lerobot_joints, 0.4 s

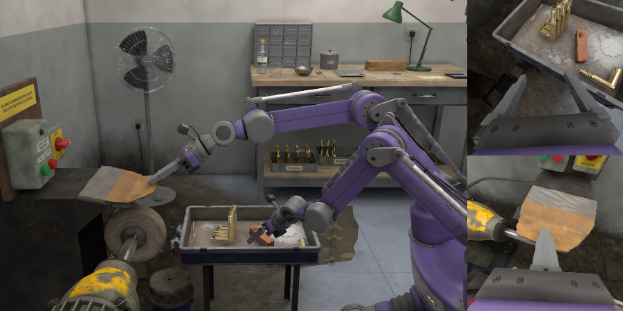R joints -6 31 85 23 19 153, 767 -55 486, 84 23 -50, 27 -96 0, 0. L joints -40 45 137 5 39 161, 450 -309 158, 42 -54 -73, -79 -61 0, 80. Torso joints 116. Camera 524 1063 971, 1 -94 -34, -100 -1 0
{"right_j1.pos": -6.5, "right_j2.pos": 30.5, "right_j3.pos": 85.1, "right_j4.pos": 22.7, "right_j5.pos": 19.4, "right_j6.pos": 152.8, "right_grip.pos": 0, "left_j1.pos": -39.7, "left_j2.pos": 45.1, "left_j3.pos": 136.7, "left_j4.pos": 4.8, "left_j5.pos": 39.1, "left_j6.pos": 161.2, "left_grip.pos": 100, "t1.pos": 116.3}

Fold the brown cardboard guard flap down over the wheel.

{"right_j1.pos": -6.5, "right_j2.pos": 30.4, "right_j3.pos": 89.3, "right_j4.pos": 22.2, "right_j5.pos": 19.7, "right_j6.pos": 153.3, "right_grip.pos": 2, "left_j1.pos": -39.7, "left_j2.pos": 45.1, "left_j3.pos": 136.7, "left_j4.pos": 4.8, "left_j5.pos": 39.1, "left_j6.pos": 161.3, "left_grip.pos": 100, "t1.pos": 116.3}
